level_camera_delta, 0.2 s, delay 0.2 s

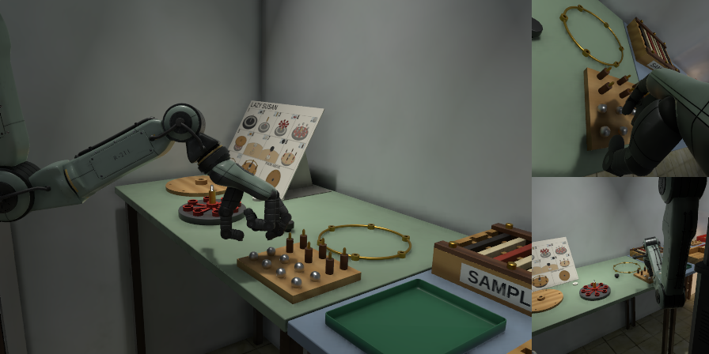R -20 325 819, 3 98 -17, 100 -3 0, 24, tips 22 27 129, 22 86 130, 8 52 90, -13 49 80. Base. Camera 380, 0 23 97, 100 -1 0

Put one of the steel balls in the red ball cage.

R501530500500500500492t500505500i500494500m500500501r500500501 B500500500
